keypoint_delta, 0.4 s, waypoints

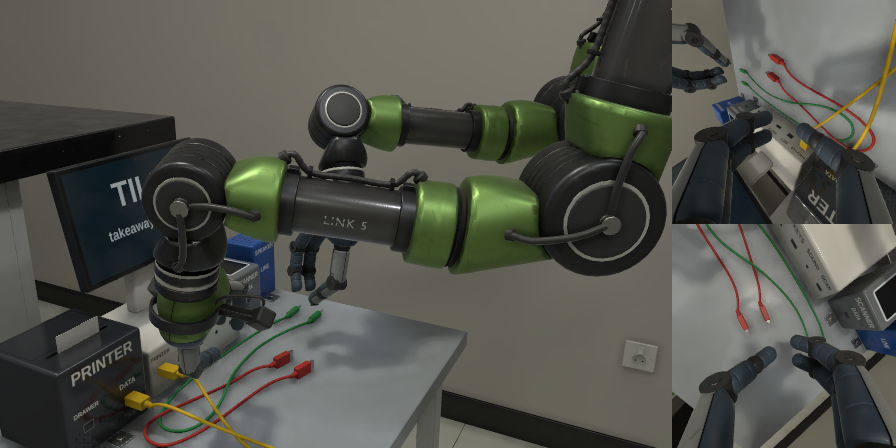R -35 359 802, -33 94 9, -50 -25 83, 15, tips 0 -17 145, 12 15 147, -12 16 146. L -134 350 647, 7 70 71, -34 68 -65, 25, tips 0 22 146, 12 -21 146, -12 -20 146. Base. Camera 461, 0 31 95, 100 0 0

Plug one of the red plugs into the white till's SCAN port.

R434483493567506479589523481t500500500i500501500m500500500 L502502499502495507501492505t500499500i500500500m500500500 B500500500
